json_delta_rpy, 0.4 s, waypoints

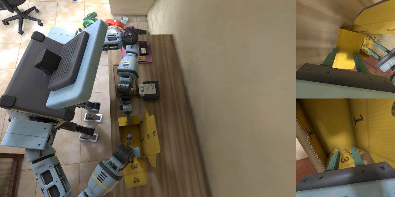R 498 -266 71, 26 6 -96, 94 24 26, 36. L 438 -62 88, 18 -58 -79, 18 -77 61, 54. Base. Camera 467 -296 1022, 8 38 -92, 99 9 12

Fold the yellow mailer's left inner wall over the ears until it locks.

{"right": {"position": {"x": 1.5, "y": 0.3, "z": -11.6}, "rotation": {"roll": 0.5, "pitch": 0.0, "yaw": 0.0}}, "left": {"position": {"x": 1.1, "y": 1.9, "z": 1.1}, "rotation": {"roll": 0.1, "pitch": 0.2, "yaw": -0.1}, "grip": 0.56}, "base": {"forward": 0.1, "left": -0.3, "turn_left": -0.1}}
